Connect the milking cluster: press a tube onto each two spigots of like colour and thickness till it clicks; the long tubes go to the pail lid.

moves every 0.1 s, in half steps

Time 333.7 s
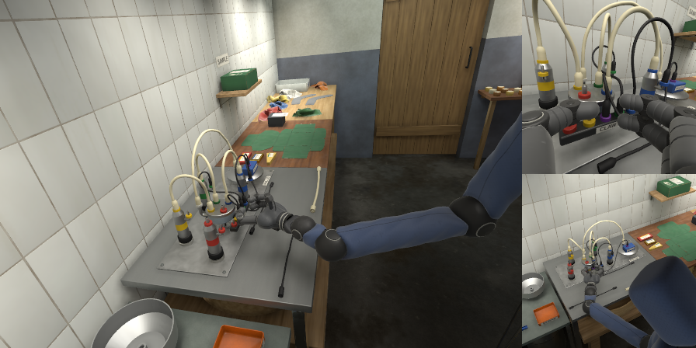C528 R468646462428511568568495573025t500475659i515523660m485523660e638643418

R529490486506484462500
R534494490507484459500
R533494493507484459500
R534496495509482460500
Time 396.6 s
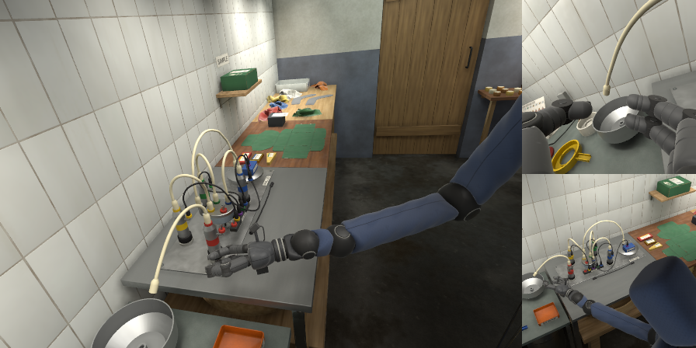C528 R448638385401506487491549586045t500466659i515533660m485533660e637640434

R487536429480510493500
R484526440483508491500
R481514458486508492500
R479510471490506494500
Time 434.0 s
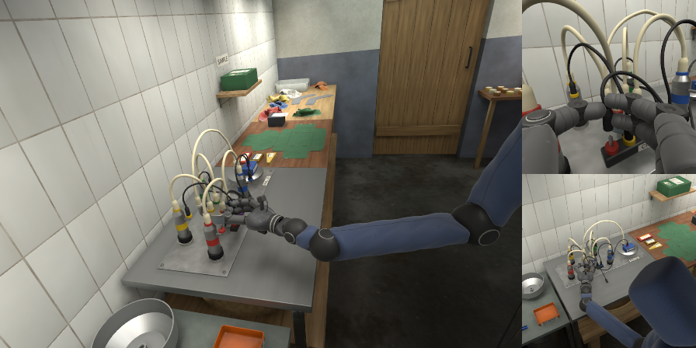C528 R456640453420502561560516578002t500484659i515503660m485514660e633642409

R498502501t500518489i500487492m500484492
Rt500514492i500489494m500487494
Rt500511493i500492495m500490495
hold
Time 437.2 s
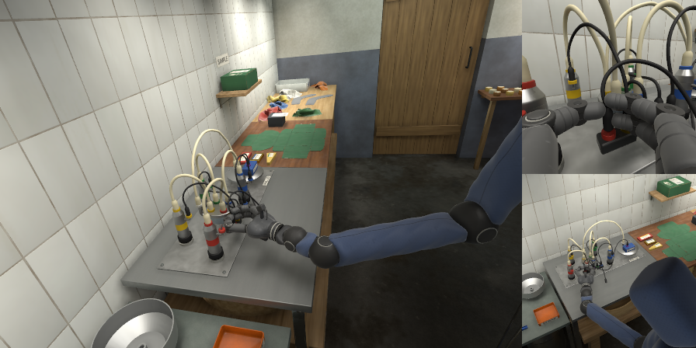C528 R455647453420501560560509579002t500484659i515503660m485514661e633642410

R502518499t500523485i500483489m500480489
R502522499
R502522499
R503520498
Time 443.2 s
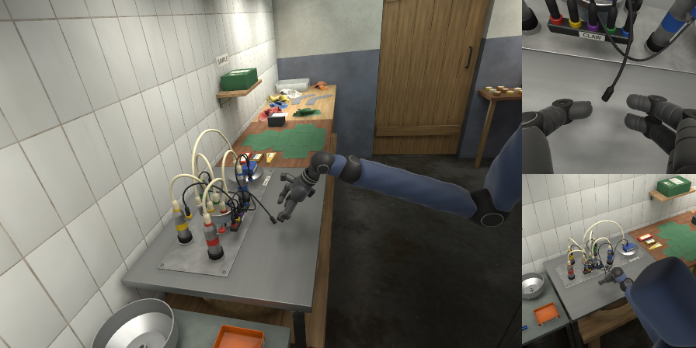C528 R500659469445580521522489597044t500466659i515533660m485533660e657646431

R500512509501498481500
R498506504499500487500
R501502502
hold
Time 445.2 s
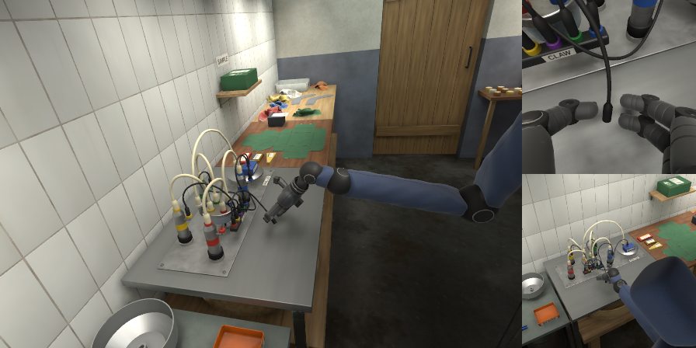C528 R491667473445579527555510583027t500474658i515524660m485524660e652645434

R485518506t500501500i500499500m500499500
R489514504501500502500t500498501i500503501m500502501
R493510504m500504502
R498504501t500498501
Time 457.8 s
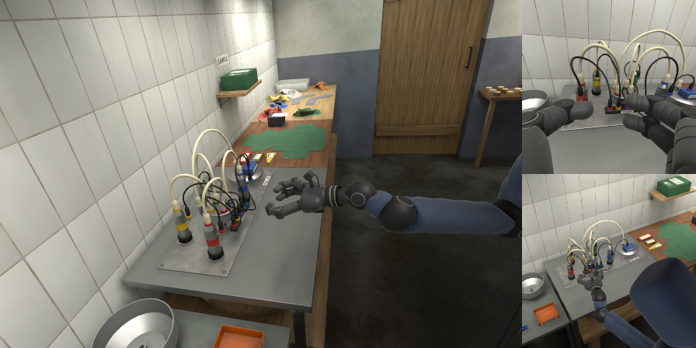C528 R496622432412523542543499590040t500468659i515531660m485531660e669650419

R559512510499508503500
R546508508499506503500
R527504503
hold
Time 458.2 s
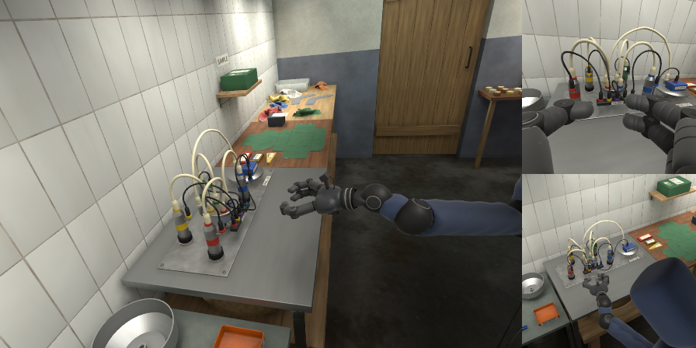C528 R505625434413522545546500589040t500468659i515531660m485531660e678650418

hold
hold
R503496498
hold
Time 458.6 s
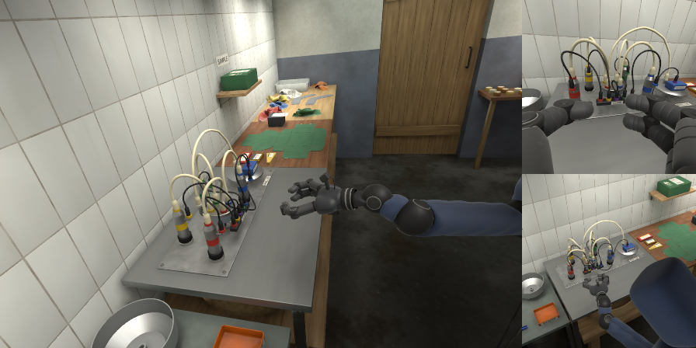C528 R505625434414522545547500589040t500468659i515531660m485531660e678650418

hold
hold
hold
hold
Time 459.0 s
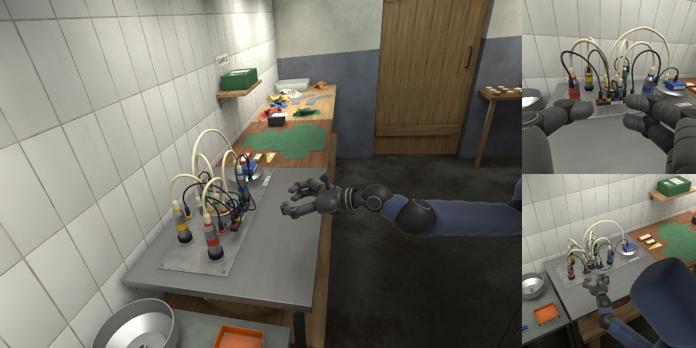C528 R505625434414522545547500589040t500468659i515531660m485531660e678650418

hold
hold
hold
hold
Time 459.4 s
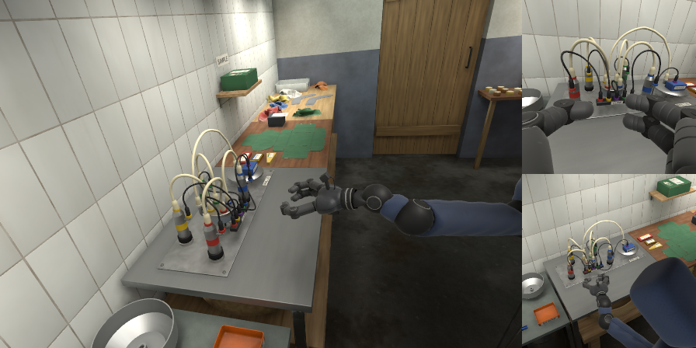C528 R505625434414522545547500589040t500468659i515531660m485531660e678650418

done
